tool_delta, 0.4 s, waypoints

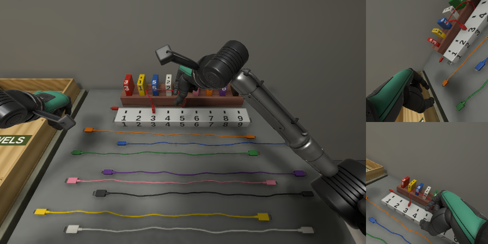R -18 333 380, -35 93 5, -7 -8 99, 14, tips 15 27 124, 15 67 125, 6 44 73, -10 40 66, -21 39 59. L -354 393 339, -31 94 11, -13 7 -99, 12, tips 15 -28 125, 15 -65 126, 6 -43 75, -10 -40 66, -21 -39 60. Base. Head 0 44. Camera 520, 0 76 65, 100 0 0

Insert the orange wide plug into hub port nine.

R380452428499513484501t500500500i500500500m500500500r500500499l501500501 L519462559490452495501t500500500i500500500m500500500r500500500l499500500 B500500500
